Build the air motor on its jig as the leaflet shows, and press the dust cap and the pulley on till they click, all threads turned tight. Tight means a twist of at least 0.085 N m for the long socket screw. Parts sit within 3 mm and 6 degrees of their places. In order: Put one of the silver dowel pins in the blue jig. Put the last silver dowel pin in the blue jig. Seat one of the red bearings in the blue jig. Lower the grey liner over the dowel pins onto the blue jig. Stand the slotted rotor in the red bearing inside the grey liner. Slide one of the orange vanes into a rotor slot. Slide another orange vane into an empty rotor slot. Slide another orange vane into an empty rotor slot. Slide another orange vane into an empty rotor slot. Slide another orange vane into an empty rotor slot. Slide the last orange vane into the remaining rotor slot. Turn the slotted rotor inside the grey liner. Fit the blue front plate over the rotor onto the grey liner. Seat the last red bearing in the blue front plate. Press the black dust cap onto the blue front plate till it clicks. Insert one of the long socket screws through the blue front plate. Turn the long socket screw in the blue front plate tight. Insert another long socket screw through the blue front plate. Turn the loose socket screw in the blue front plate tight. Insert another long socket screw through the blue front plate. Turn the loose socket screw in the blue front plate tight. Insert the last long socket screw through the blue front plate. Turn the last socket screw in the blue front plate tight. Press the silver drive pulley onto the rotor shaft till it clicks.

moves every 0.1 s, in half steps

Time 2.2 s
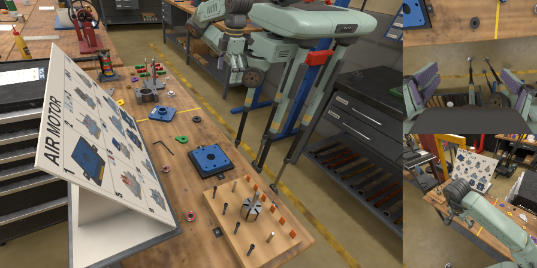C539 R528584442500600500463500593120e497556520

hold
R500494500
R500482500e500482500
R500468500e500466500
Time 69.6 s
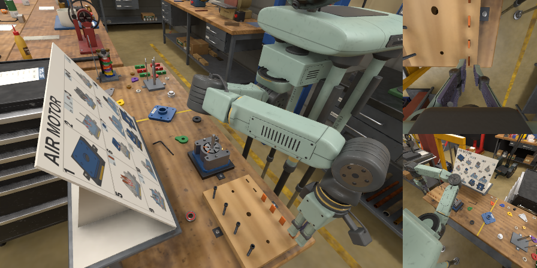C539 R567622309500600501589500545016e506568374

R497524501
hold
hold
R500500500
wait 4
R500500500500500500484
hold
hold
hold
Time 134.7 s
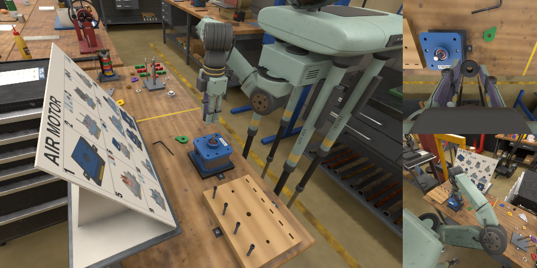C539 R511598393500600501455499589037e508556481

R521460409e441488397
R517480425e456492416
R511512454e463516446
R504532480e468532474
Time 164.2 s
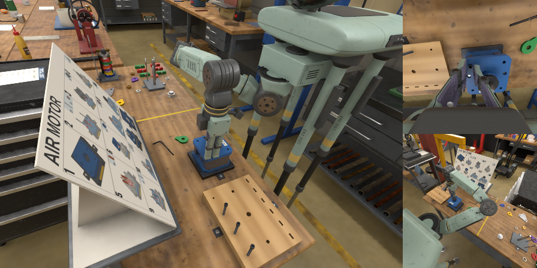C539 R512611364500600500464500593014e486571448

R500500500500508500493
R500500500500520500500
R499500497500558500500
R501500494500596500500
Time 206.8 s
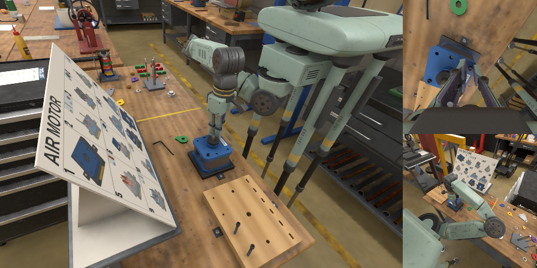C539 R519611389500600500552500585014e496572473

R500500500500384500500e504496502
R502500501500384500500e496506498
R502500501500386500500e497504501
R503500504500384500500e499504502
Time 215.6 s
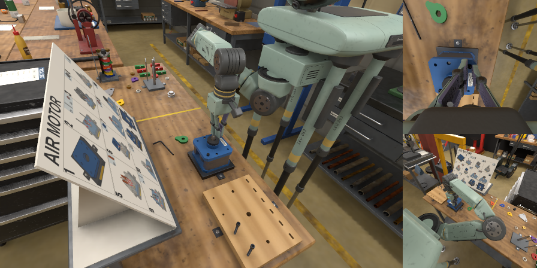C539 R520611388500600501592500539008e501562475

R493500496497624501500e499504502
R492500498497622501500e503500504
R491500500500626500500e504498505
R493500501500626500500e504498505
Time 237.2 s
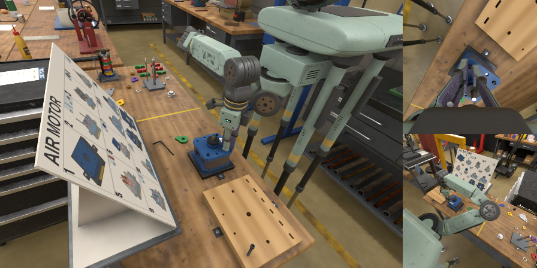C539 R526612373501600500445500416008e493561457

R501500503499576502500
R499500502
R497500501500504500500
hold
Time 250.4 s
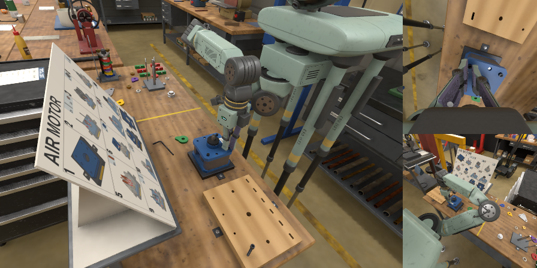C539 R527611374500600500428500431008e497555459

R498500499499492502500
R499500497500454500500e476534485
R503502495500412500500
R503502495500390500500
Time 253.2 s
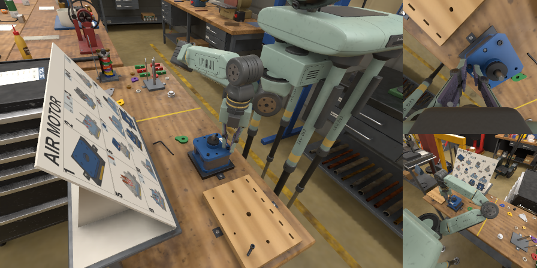C539 R528611374500600500402500518014e487572451

hold
R500500500
hold
R500500500500502500493
R500500500500506500500
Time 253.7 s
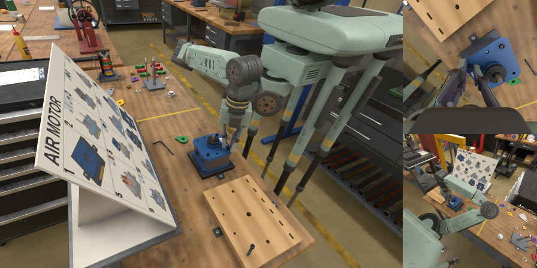C539 R528611374500600500401500513014e487571452

R500500500500520500500
R503500499500558500500
R504500497500598500500
R504500497500618500500e530446516
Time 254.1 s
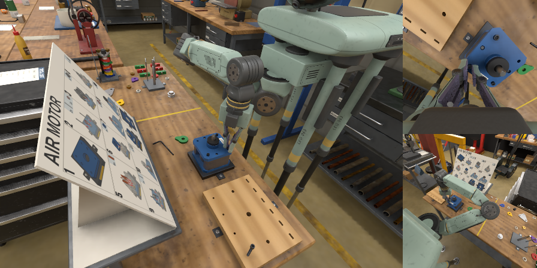C539 R528611374500600500409500541008e490564455

R505500496500622500497e512478502
R503500495500624500500e497500492
R503500495500622500500e493506487
R501500494500624500500e495504488
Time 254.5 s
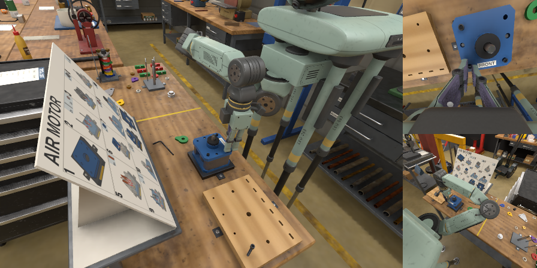C539 R529611373500600500484500599008e491562454

R499500493500622500500e497502492
R499500493500624500500e498500495
R497500494500622500500e500500496
R497500494499624502500e499500497
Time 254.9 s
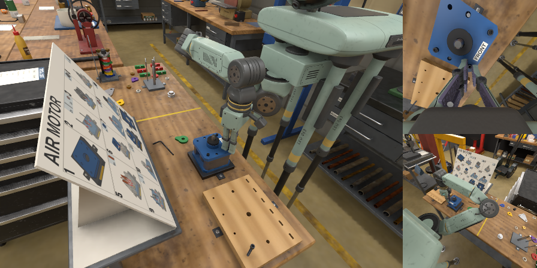C539 R528611372500600501566499575008e491562453

R496500495499624502500e498502499
R494500495499622502500e496504500
R493500496500622500500e496508500
R492500498498622499500e502502505
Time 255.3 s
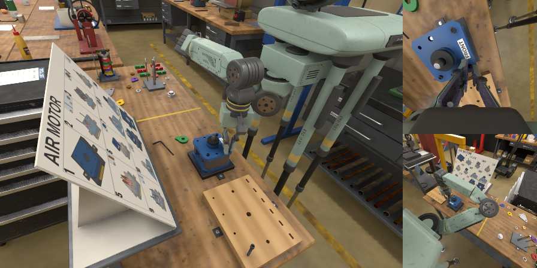C539 R527612371500600501600500496008e491562452

R494500499499624502500e503496508
R493500501499624502500e503496506
R495500502499624502500e501502507
R494500503499624502500e501504507
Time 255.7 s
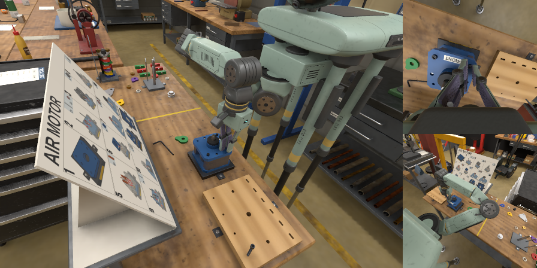C539 R526612372500600500560500420008e491562454

R495500504499624502500e503502508
R497500505500626500500e503500508
R498500504500616500504e506492510
R499500502500576500500
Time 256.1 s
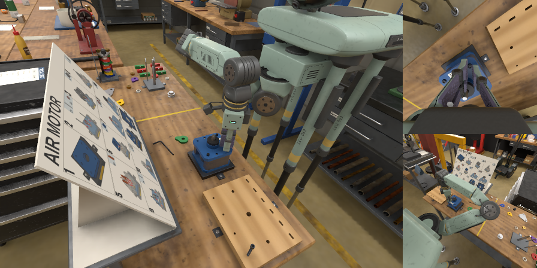C539 R526612373500600500488500401009e492562456

R500500500
hold
hold
hold
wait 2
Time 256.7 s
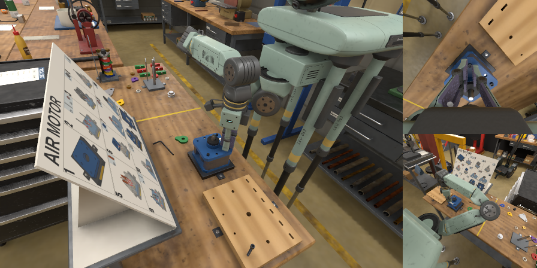C539 R526612373500600500466500406009e493561456

R501500498500518500500e504494502
R502500501500534500500e499502502
R502500501500542500500e494510499
R500500500500542500500
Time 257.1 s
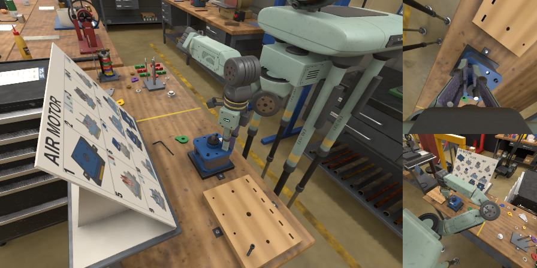C539 R526612373500600500445500416009e492561456

R500500500500542500500
R500500500499538502500
R500500500499524502500
hold
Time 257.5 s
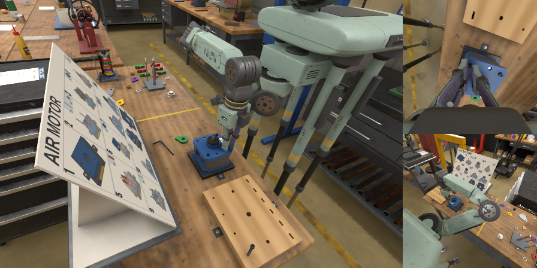C539 R526612374500600500428500431008e495557458

hold
hold
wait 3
R499500497498500499510
R499500497498500499508
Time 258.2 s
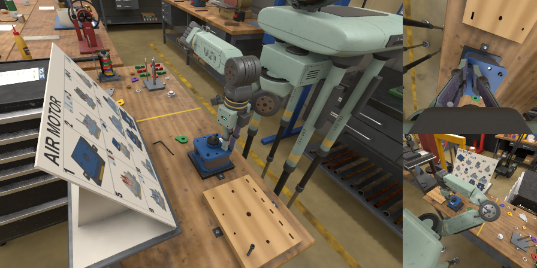C539 R526611373500600500427500431012e495557458

hold
hold
R502492501
R500480500e499498497
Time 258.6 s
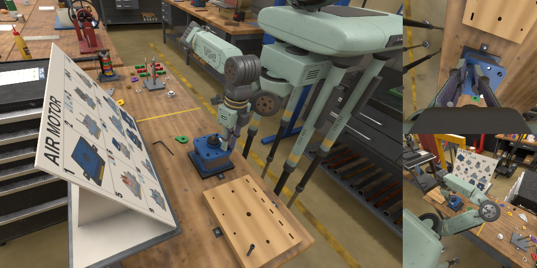C539 R526610373500600499428500431016e495557458

R501468485502486501500e492498476
R504462457502460501500
R509470426500434500500
R512488405500416500500
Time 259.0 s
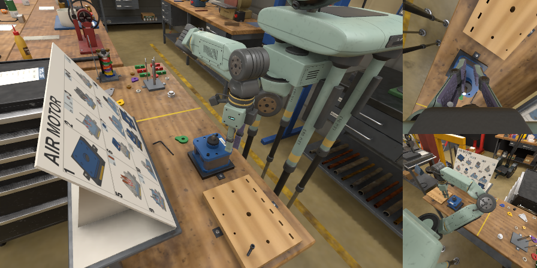C539 R528604363500600500455500411016e492557447

R512502396500408500500e469530369
R511506388500402500500e476538365
R511506388497402501500e489540370
R513506389497402501500
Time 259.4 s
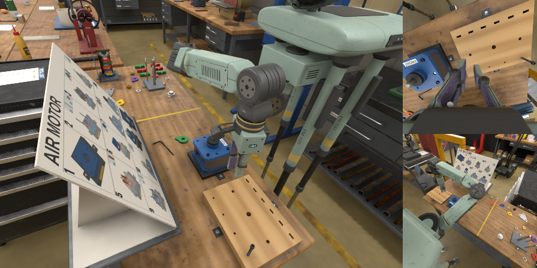C539 R530605340501600500523500403016e487564420

R515506390497402501500
R512506391497402501500
R512506391499402502500e531518399
R513506389499402502500e540502406
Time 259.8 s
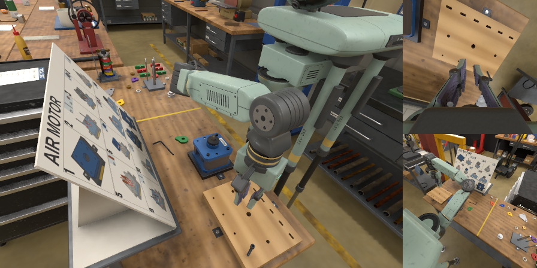C539 R532606320501600501575500434016e492570396

R513506389497404501500e545504410
R510510399496410500500
R507524418497426501500
R504540454497460501500
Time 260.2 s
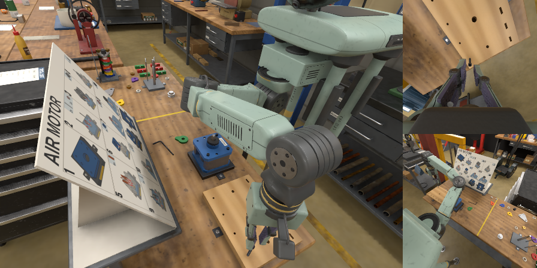C539 R535609298500600501600500494016e501572379

R500544482497484501500
R497534496
R497518501
R500508500
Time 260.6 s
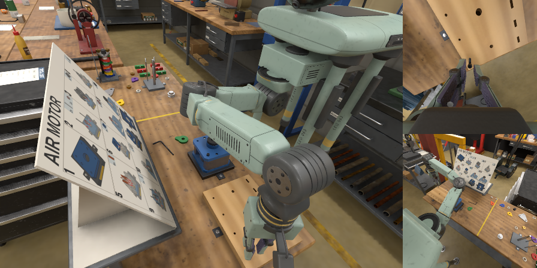C539 R535615297500600500600500498016e500576378

hold
hold
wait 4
R499500502
hold
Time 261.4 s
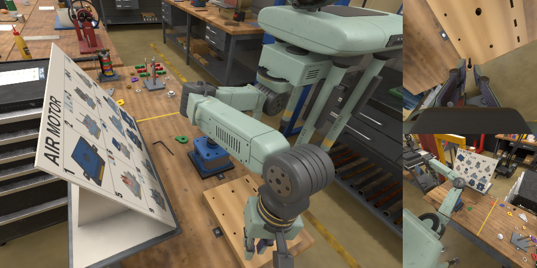C539 R535615297500600500600500498016e500576378

hold
hold
R500500500500500500491
hold
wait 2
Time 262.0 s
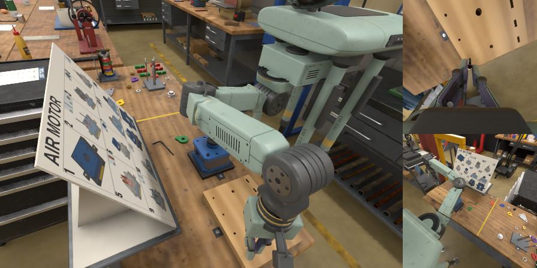C539 R535615297500600500600500498008e500576378

R498500499500500500497
hold
R500494500
R500482500
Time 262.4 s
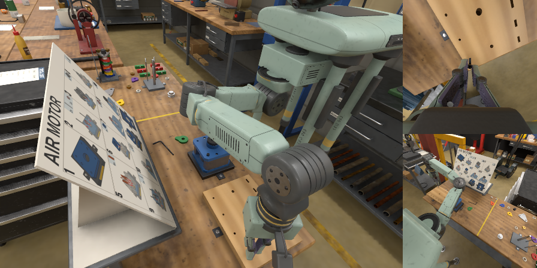C539 R535615297500600500600500498008e500576378

R499464502500498500500
R499448506500494500500
R491446527500474500500
R478452559500440500500e478468551
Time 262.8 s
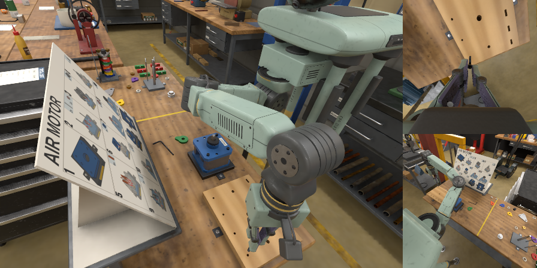C539 R534606300500600500600500506008e501571379

R465464583500416500500e460480576
R461472595500404500500e459480587
R461478599503400499500e459490591
R460480601503396499500e467484598
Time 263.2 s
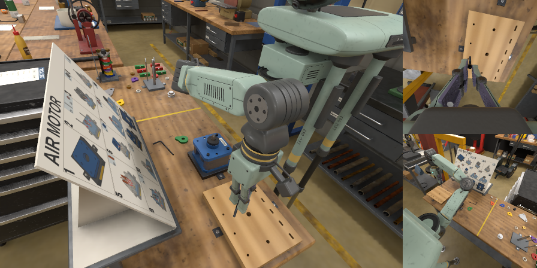C539 R527599318500600499575501566008e492567397

R462480598503400499500e471492593
R462478598502400501500e478490599
R461478599502398501500e485486603
R460478601503396499500e491490604
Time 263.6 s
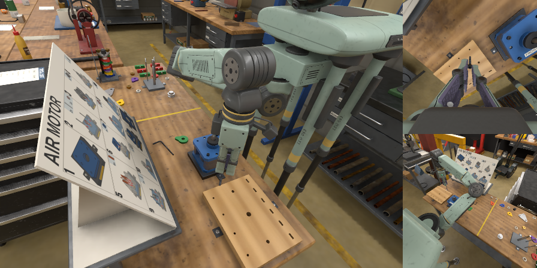C539 R519595338499600499513501599008e487565418

R460480601503396499500e493500600
R462480598503400499500e500498599
R462480598503400499500e509492604
R461478599502400501500e517492606
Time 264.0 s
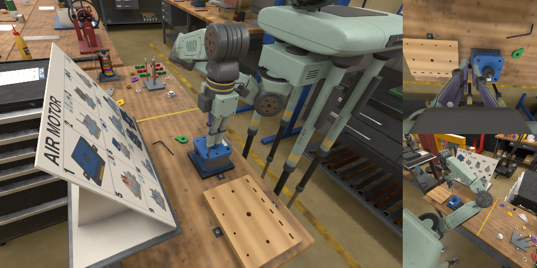C539 R511590359500600499443500582008e487564439

R460480599502400501500e527488607
R462484593503404499500e527498595
R474500572503424499500e511522565
R483524545502452501500e501530541
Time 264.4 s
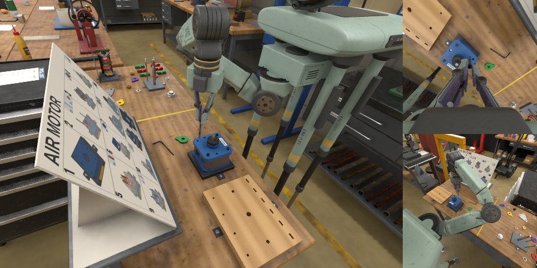C539 R504588378500600499405500530008e491565459

R492536520502478501500e503516529
R496532507e509498521
R499518502e510492512
Re504496505
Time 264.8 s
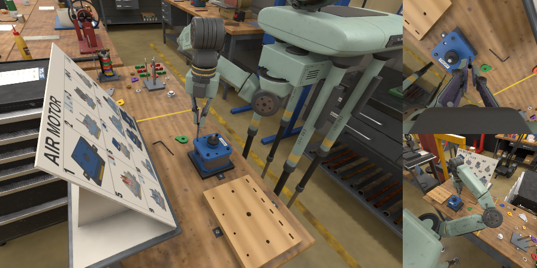C539 R503594381499600500402499521008e493567464

hold
hold
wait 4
R503506504
R503514506501500498500
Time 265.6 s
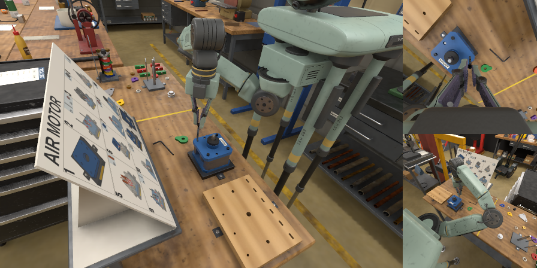C539 R503595381500600500402499521008e493567464

R503520506
R501522503
R500520500
R500516500
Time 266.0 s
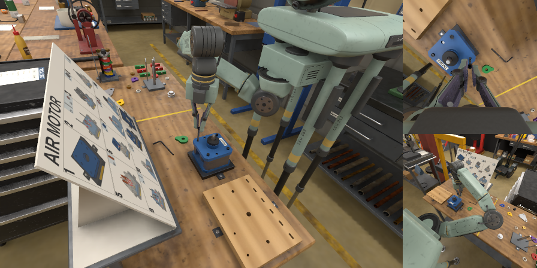C539 R503599381500600501402500521008e492569465

R500510500
hold
hold
hold
R500510500
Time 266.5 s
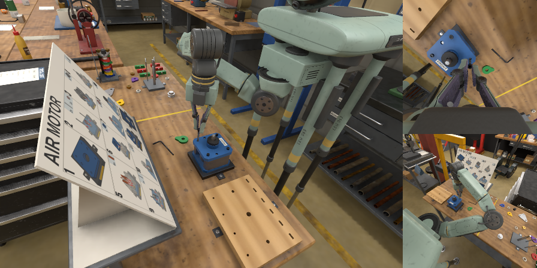C539 R503600381500600501402500521008e492570465

R499520502
R499532502e500510509
R499540502
R500538500
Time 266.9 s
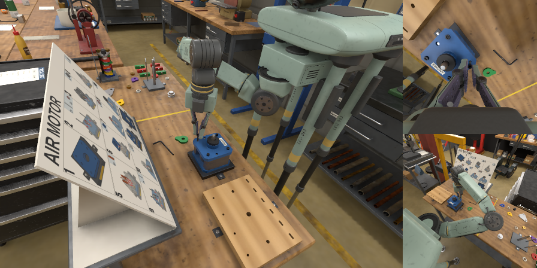C539 R503607382500600501402500521008e492572467

R500530500
R500520500
R500514500
R500508500
